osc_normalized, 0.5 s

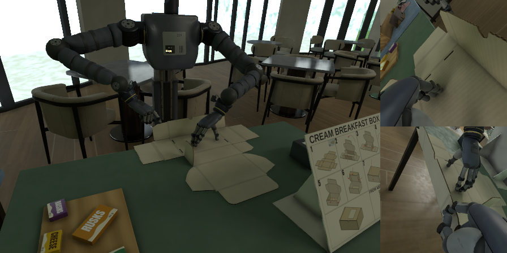R 372 -202 833, 2 3 -100, 55 83 4, 0, tips 33 78 94, 29 110 121, 5 41 64, -10 37 59, -22 37 55. L 509 35 794, 14 -1 -99, -8 100 -2, 96, tips 15 13 122, 21 -106 124, 4 -108 125, -12 -107 122, -28 -105 102. Base. Camera 1348 -348 1311, -84 31 -44, 33 94 3

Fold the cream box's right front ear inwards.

[0.088, -0.149, 0.001, 0.000, -0.005, 0.103, 1.00, 0.000, 0.000, 0.000, 0.000, 0.000, 0.000, 0.000, 0.000, 0.000, 0.000, 0.000, 0.000, 0.000, 0.000, 0.000, 0.000, 0.000, 0.000, 0.000, 0.000, 0.000, -0.87, 0.000, 0.000, 0.000, 0.000, 0.000, 0.000, 0.000, 0.006, 0.005, 0.000, 0.000, 0.000, 0.000, 0.000, 0.000, 0.000, 0.000, 0.000]
